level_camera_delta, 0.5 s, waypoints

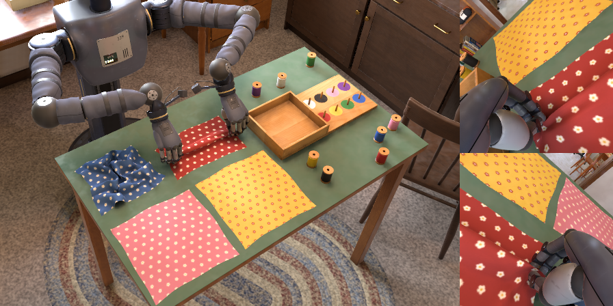R -129 1290 1109, 0 100 0, 53 0 -85, 0, tips 17 49 119, 21 62 125, 4 61 125, -12 57 122, -28 59 109. L 59 1292 1227, 0 100 0, -53 0 85, 0, tips 16 -52 119, 20 -57 124, 4 -54 123, -12 -54 122, -28 -56 109. Base. Camera 1310, 3 75 66, 100 -4 0

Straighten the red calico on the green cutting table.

R499475500500500500500t502515492i499485494m500492497r500501500l501499500 L500476500500500500500t499510506i501501501m500501502r500504500l500504500 B500500500
